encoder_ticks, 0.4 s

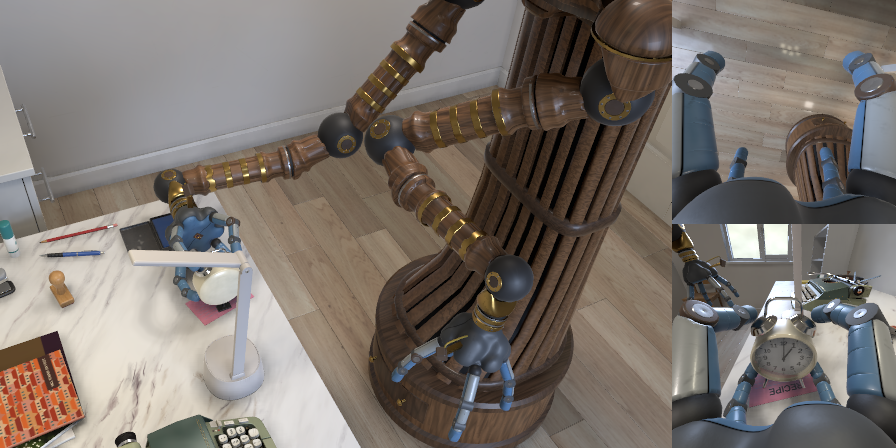R joints -5 37 19 51 76 -100 40, 782 -10 89, -1 100 -3, 71 -1 -71, 113, tips 0 -62 178, 62 1 178, 0 71 179, -71 0 179. L joints -47 64 116 136 -39 -91 52, 456 405 18, 26 5 -96, 81 -56 19, 195, tips 0 110 179, 110 0 179, 0 -110 179, -110 0 179. Torso joints 282. Camera 1069 960 1183, -36 -63 -69, -89 46 6
1994,2464,2263,2625,2913,906,2506,113,0,-62,178,62,1,178,0,71,179,-71,0,179,1509,2777,3366,3600,1608,1017,2643,195,0,110,179,110,0,179,0,-110,179,-110,0,179,282

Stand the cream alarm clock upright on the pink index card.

2006,2465,2264,2629,2913,892,2511,157,0,-87,179,87,0,179,0,91,179,-92,0,179,1508,2777,3366,3600,1608,1018,2643,195,0,110,179,110,0,179,0,-110,179,-110,0,179,282
